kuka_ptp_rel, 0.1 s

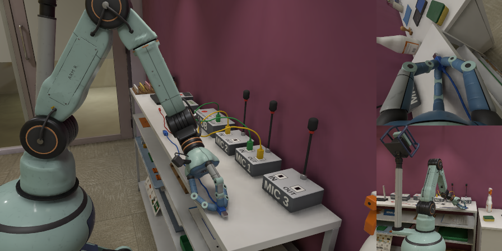R joints 14 14 131 -94 46 -29, 352 -288 18, 13 -80 -58, -10 57 -82, 10, tips 0 -10 143, 14 4 145, -14 5 145. Torso joints 156. Base. Camera 113 -781 424, 29 89 -35, 95 -31 0

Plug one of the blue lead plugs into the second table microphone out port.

PTP_REL {A1 0.03, A2 -0.58, A3 -0.09, A4 0.62, A5 -0.05, A6 -0.93}
GRIP(0.0)
